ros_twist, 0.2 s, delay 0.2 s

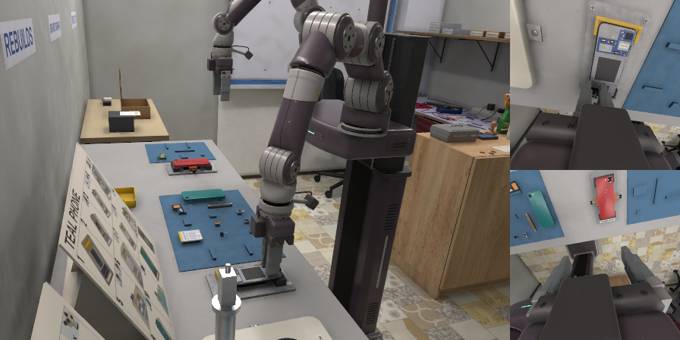R 345 -227 283, 0 0 -100, 0 -100 0, 94. L 397 424 48, 1 0 -100, 0 -100 0, 15. Base. Camera 690 1092 534, -32 -88 -35, -94 32 6

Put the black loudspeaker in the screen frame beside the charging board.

right_twist: {linear: {x: 0.000, y: 0.000, z: 0.000}, angular: {x: 0.00, y: 0.00, z: 0.00}}
right_gripper: {position: 0.094}
left_twist: {linear: {x: 0.002, y: 0.002, z: -0.027}, angular: {x: 0.00, y: 0.00, z: 0.00}}
left_gripper: {position: 0.013}
cmd_vel: {linear: {x: 0.000, y: 0.000}, angular: {z: 0.00}}
